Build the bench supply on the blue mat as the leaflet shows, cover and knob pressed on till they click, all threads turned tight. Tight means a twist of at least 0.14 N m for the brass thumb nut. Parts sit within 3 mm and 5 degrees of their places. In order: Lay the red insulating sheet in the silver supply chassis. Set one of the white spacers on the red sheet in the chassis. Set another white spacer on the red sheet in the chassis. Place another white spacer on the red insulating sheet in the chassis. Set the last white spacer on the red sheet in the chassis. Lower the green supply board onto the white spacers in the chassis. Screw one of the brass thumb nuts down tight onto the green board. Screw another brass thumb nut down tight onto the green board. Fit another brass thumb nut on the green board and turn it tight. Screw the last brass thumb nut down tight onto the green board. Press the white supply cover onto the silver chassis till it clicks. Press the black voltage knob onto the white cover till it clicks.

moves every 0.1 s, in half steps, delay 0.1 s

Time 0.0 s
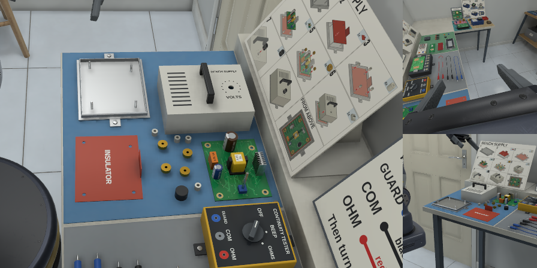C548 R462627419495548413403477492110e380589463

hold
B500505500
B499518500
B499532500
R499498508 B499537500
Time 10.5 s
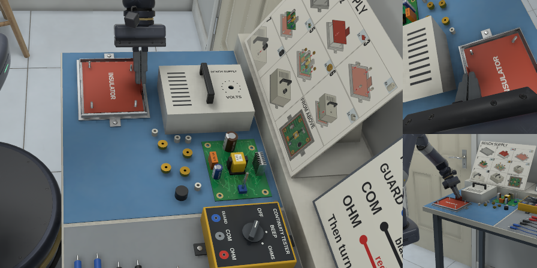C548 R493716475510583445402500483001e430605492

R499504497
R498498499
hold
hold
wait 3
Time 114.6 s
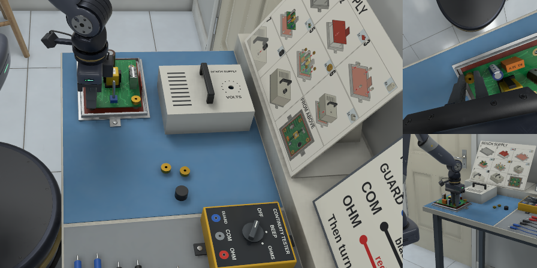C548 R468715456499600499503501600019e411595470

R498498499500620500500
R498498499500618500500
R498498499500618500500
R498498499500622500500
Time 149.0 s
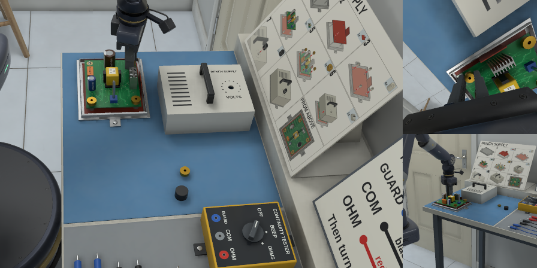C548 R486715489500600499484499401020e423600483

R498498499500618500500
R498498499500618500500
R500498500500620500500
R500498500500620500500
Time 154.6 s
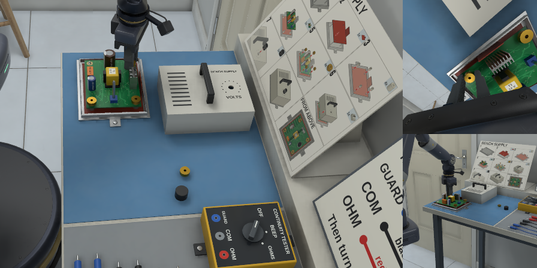C548 R486715489500600500484500401020e423600483

hold
R498500499500500500500
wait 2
R499500497500550500500
R499500497500600500500
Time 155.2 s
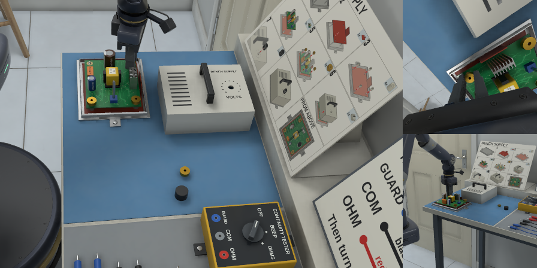C548 R486715489500600499485499401019e423600483

R499500497500618500500
R499500497500620500500
R499500497500618500500
R499500497500620500500
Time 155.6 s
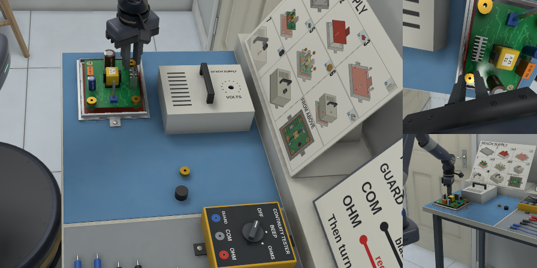C548 R487715490500600499414499449019e423600483

R499500497500620500500
R499500497500620500500
R498500499500620500500
R496500499500620500500
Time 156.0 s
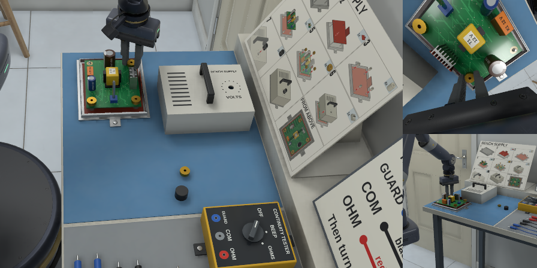C548 R487715490500600500407500536019e423600483

R496500499500620500500
R496500499500620500500
R496500499500618500500
R496500499500620500500
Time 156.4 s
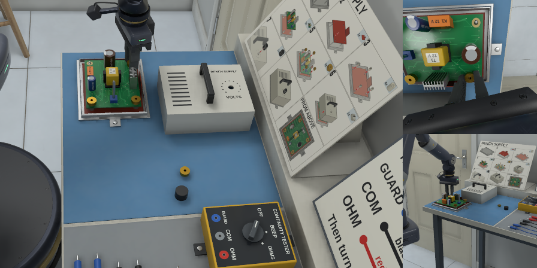C548 R487715489500600500481500598019e423600483

R496500499502618501500
R496500499502618501500
R498500499500620500500
R498500499500618500500
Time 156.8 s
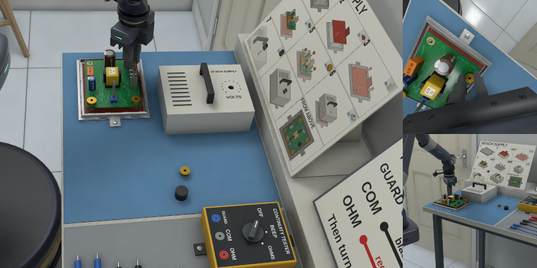C548 R487715489500600500556500583019e423600483

R498500499500620500500
R498500499500618500500
R498500499500620500500
R498500499500620500500
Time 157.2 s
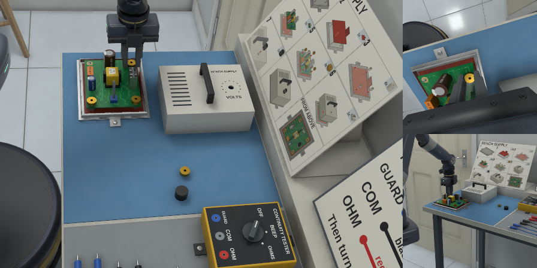C548 R487715489500600500600500508019e423600483

R498500499500618500500
R498500499500620500500
R498500499500620500500
R498500499500610500510
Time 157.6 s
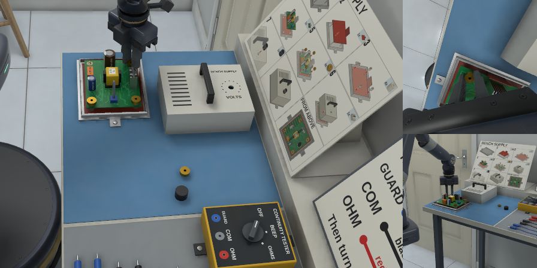C548 R486715489500600499568499427019e423600483

R498500499500570500508
R498500499500524500500
hold
R500500500500492500500
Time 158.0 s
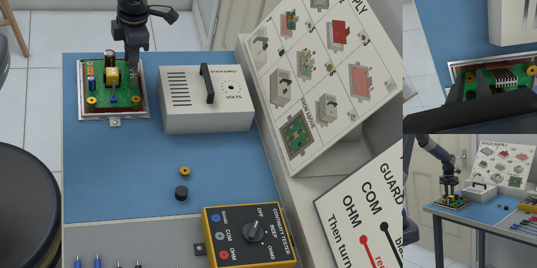C548 R486715489500600499532499405027e423600483

R501500498500450500500
R499498497500404500500
R498498499501386498500
R498498499503382499500
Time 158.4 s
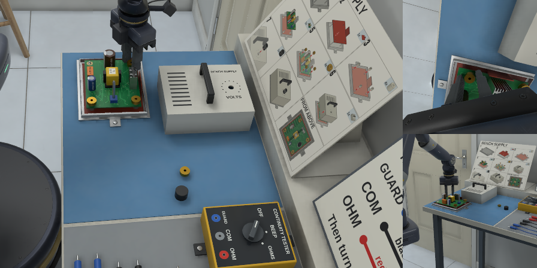C548 R487715489500600499573499431027e423600483

R498498499500382500500
R498498499500382500500
R498500499500380500500
R499500497500378500500
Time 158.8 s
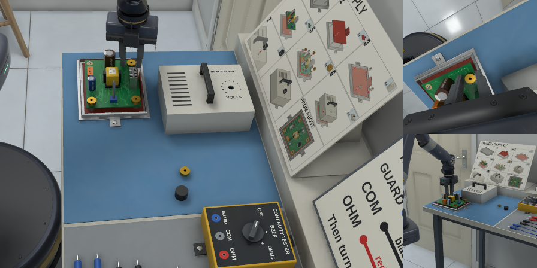C548 R486715489500600500599500513027e423600483

R498500499500378500500
R498498499500382500500
R500498500500380500500
R500498500500382500500
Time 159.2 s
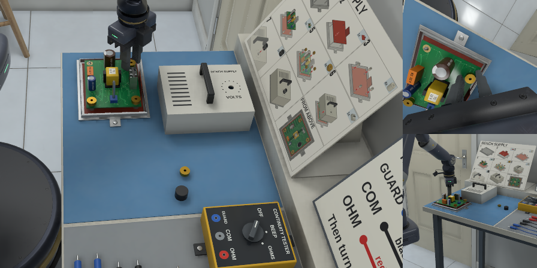C548 R486715489500600500551500586027e423600483

R498500499500380500500
R499500497500382500500
R499500497500380500500
R498498499500380500500
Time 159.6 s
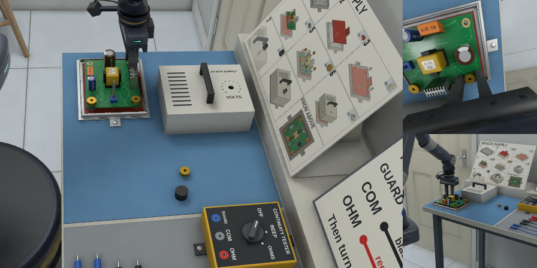C548 R487716489499600500464500593027e423600483

R498498499500382500500
R498498499500382500500
R498500499500382500500
R498498499500378500500
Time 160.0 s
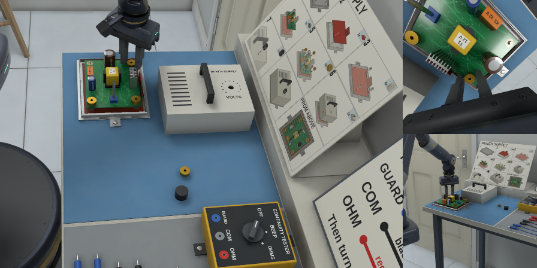C548 R486715489499600500402499520027e423600483

R499498497500380500500
R501498498500382500500
R500500500500380500500
R498500499500380500500
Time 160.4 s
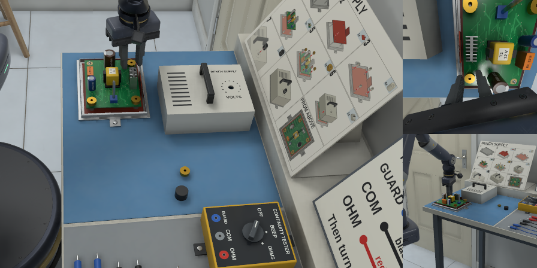C548 R487715489499600499416499445027e424600483

R498498499503380499500
R499498497503388499474
R499500497500430500500
R498500499500476500500
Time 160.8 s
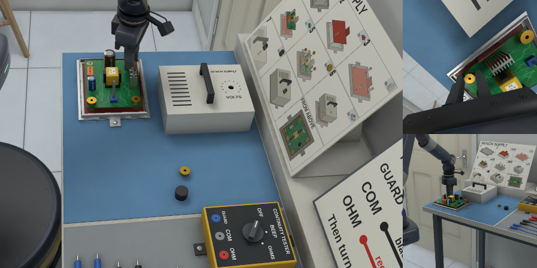C548 R487715489500600500484500401021e423600483

hold
R498500499500500500500
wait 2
R498500499500550500500
R498500499500600500500
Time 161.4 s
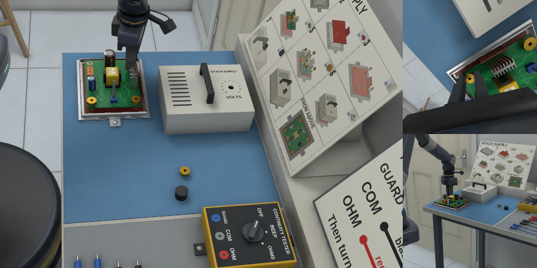C548 R487715489500600499484499401020e423600483

R498500499500618500500
R498500499500620500500
R498500499500620500500
R498500499499620502500
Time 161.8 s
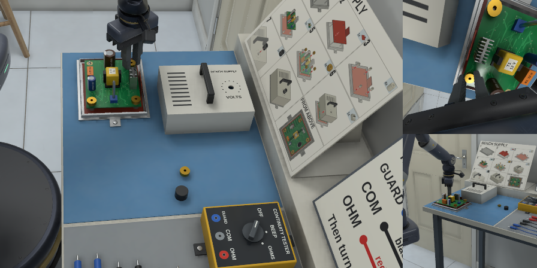C548 R487715489500600500421500439019e423600483

R498500499499620502500
R498500499500622500500
R498500499500620500500
R498500499500618500500
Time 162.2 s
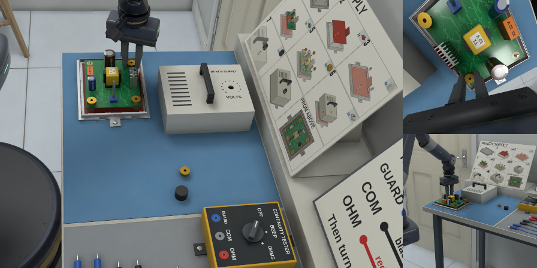C548 R487715489499600500403499525019e423600483

R498500499500620500500
R498500499500622500500
R498500499500620500500
R498500499500620500500
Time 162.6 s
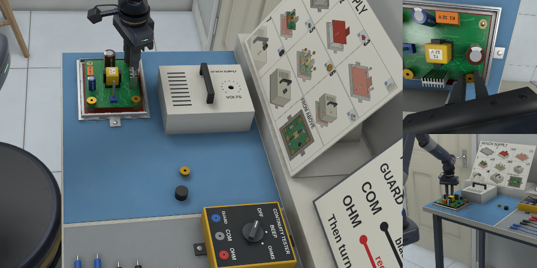C548 R487716489500600500459500591019e423600483

R498500499500620500500
R498500499500622500500
R498500499500620500500
R498500499500618500500
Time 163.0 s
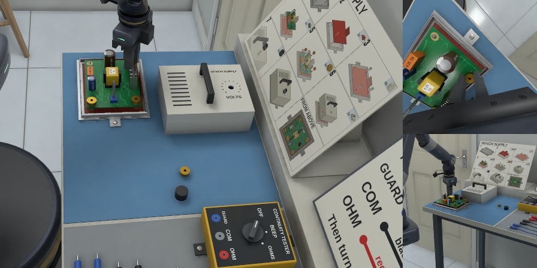C548 R487716489500600500546500589019e423600483

R498500499500622500500
R498500499500622500500
R498500499500620500500
R498500499500620500500
